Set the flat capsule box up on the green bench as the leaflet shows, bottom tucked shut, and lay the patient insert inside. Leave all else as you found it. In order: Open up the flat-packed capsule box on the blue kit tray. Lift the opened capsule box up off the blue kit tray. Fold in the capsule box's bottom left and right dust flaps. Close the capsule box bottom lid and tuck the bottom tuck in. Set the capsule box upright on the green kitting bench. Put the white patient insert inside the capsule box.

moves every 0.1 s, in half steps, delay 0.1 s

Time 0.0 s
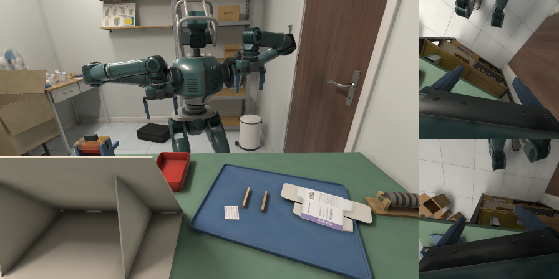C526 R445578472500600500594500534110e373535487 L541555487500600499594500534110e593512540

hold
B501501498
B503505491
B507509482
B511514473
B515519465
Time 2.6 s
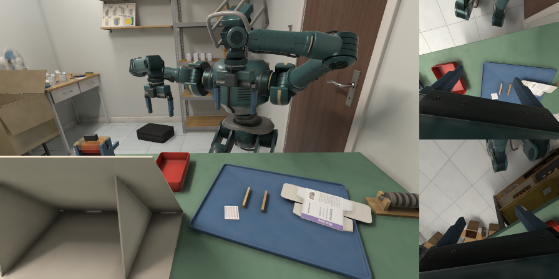C526 R442578478501600500588499453110e405535543 L518555418499600500588500453110e592512414

hold
hold
hold
hold
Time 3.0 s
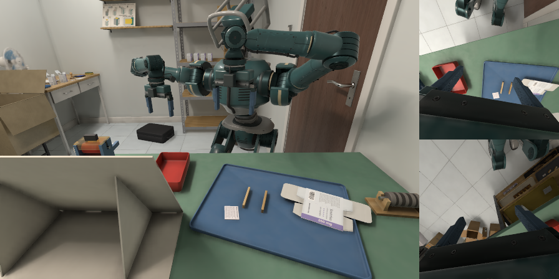C526 R442578479501600500588499452110e405535543 L517555418499600499588500453110e592512414

L517508486507488498500
R501500498 L537518468515474497500
L557528446523460498500
R503500497 L569532432527452496500
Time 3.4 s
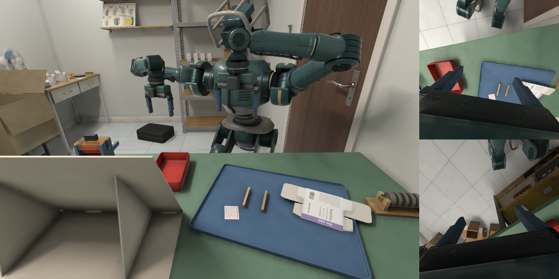C526 R443578478501600500588499452110e405535543 L522558413500600507593502464110e598517413

L573534425525448495500e555538499
R501500496500498500500 L572534422525448495500e547532503
L569530420522446495500e540532502
R503500497 L568530418521446497500e533530501
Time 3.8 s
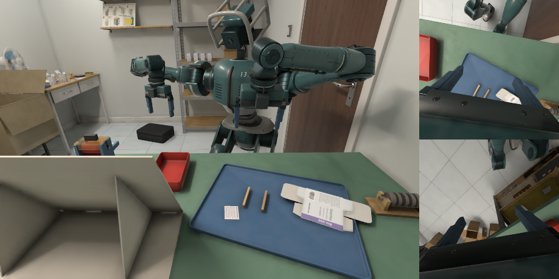C526 R443578478501600500588499453110e405534542 L537565397497597525600503501110e608525413

L568530418520448498500
R501500498 L566532417517448498500
R500500497 L566532417516446500500
R501500496 L566532417514446502500
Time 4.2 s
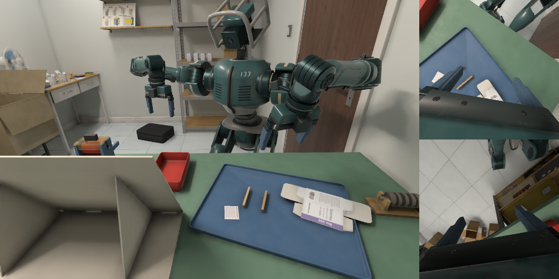C526 R443578477501600500588499453110e405534541 L551571380486592535592499539110e612531413

R503500497500498500500 L567534416513446503500
L566536417513446503500
R501500498 L565538419513444506500
R503500497 L564538423512444507500
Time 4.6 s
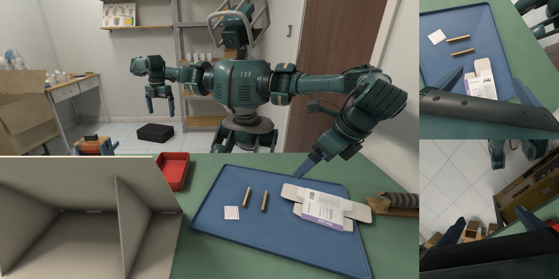C526 R444578477501600500589499454110e405534541 L565578362469588537570495571110e612537411

L551532438509454508500
L537524458506468505500
L517512480502484501500
L504504493
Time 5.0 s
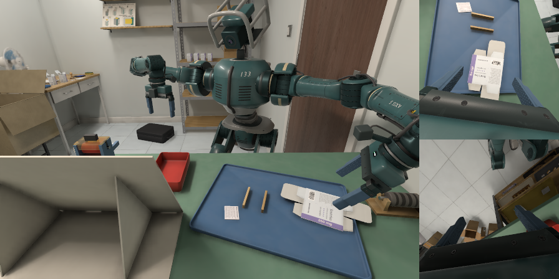C526 R444578476501600500589499454110e405534540 L575584351454583531546493588110e608541409

hold
hold
hold
hold
hold
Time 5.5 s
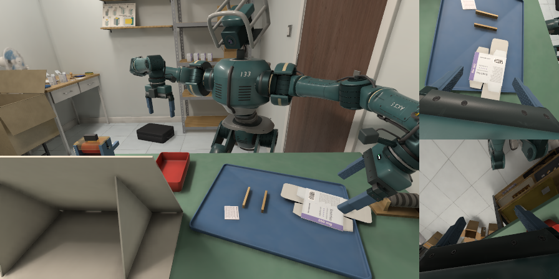C526 R444578476501600500589499454110e405534540 L575584351454584530546493589110e608541409

L489516507502500501500
L479536513503500500500e513504506
L472552518506500499500
L471554520
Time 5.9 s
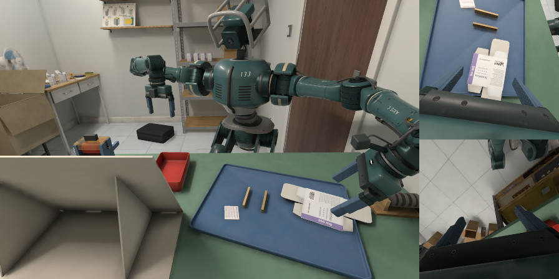C526 R444578476501600500589499454110e405534540 L572590353454583532546491588110e610543409

L479548516
L490536510500498500500
L495526503
L495524503
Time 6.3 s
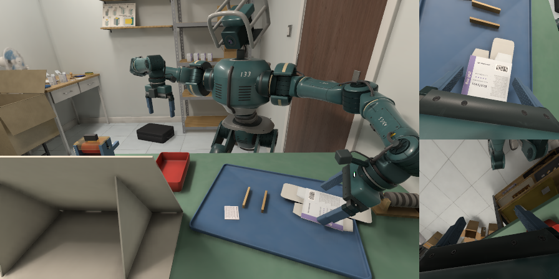C526 R444578476501600500589499454110e405534540 L569599355454583532545490589110e612545410

L496516502
hold
hold
hold
L500500500500500500497
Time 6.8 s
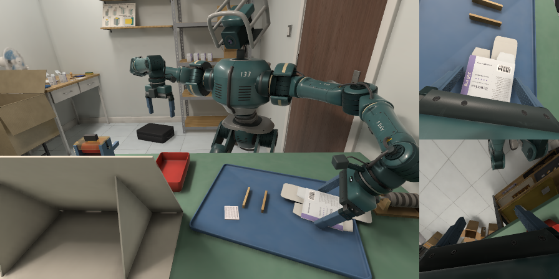C526 R444578476501600500589499454110e405534540 L568601356454583532545490589110e612546410

hold
L500500500500500500497
hold
L500500500500500500497
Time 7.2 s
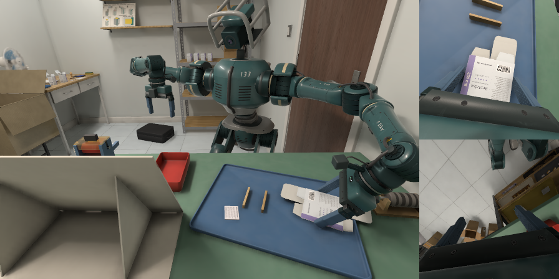C526 R444578476501600500589499454110e405534540 L568601356454583532545490589102e612546410

hold
L500492500
L500480500
L497458497
L491434492
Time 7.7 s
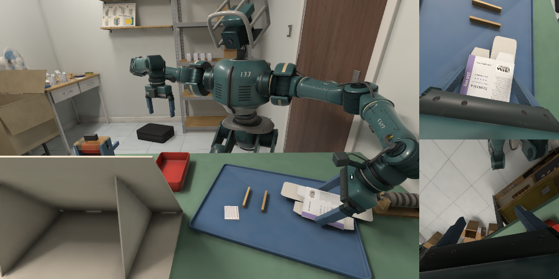C526 R444578476501600500589499454110e405534540 L568597355454583532545490589103e612545410

L471438476497486500500
L443466453490462500500
L427496437487444500500
L424508435487440500500
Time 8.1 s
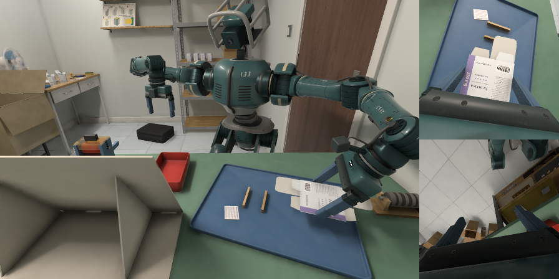C526 R444578476501600500589499454110e405534540 L558588347448584517524495597103e609541409

L437516445489454501500e485494496
L458524466493476499500
L480524483
L494516495
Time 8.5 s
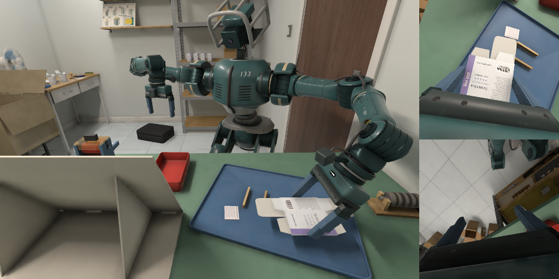C526 R444578476501600500589499454110e405534540 L548592339447585502503500600103e605541408

hold
R500500500
L501500498
hold
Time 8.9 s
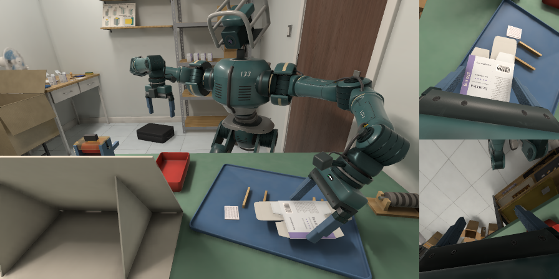C526 R444578476501600500589499454110e405534540 L549593339447585502503500600103e605542408

hold
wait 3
L500500500500500500490
L500500500500500500490
L500500500500500500490
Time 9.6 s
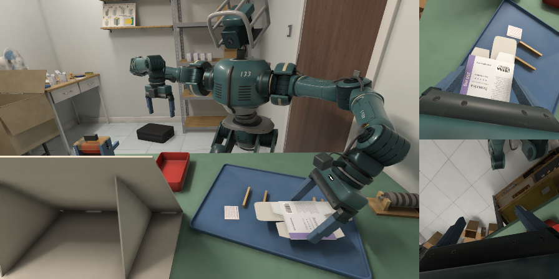C526 R444578476501600500589499454110e405534540 L549593339447585502503500600092e605542408

L500500500500500500490
L500500500500500500470
hold
hold
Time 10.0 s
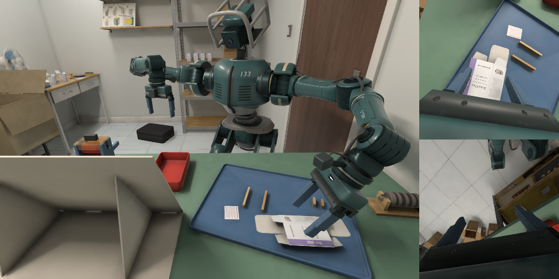C526 R444578476501600500589499454110e405534540 L549593339447585502503500600066e605542408

hold
hold
L500500500500500500507
L500504500
L500508500500500500521
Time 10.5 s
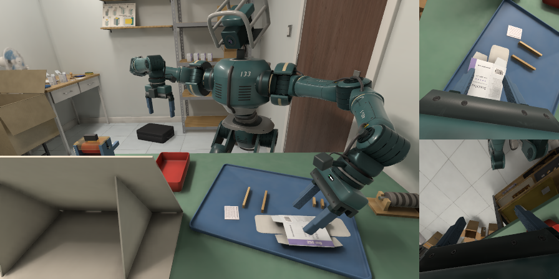C526 R444578476501600500589499454110e405534540 L549593339447585502503500600070e605542408

L502512501
L502514501500500500516
L502514501
L500510500500500500507
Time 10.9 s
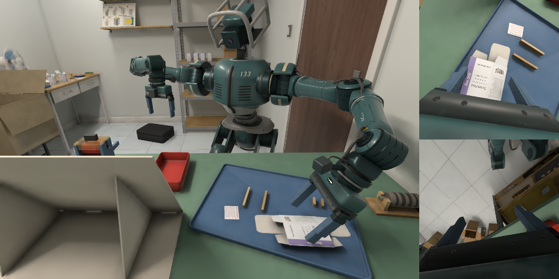C526 R444578476501600500589499454110e405534540 L549596339447585502503500600094e606543408

hold
hold
L500500500
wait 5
L501500498500502500506
L505502497500504500511
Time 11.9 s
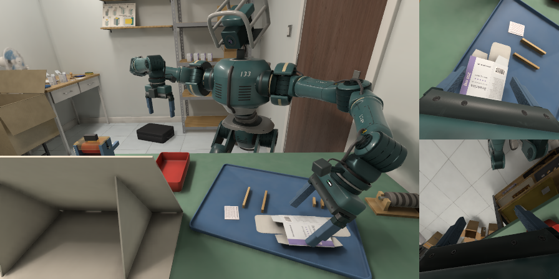C526 R444578476501600500589499454110e405534540 L549596339447585502503500600100e605543408

L505508497500506500500
L504516498500506500500
L503524500
L501526498
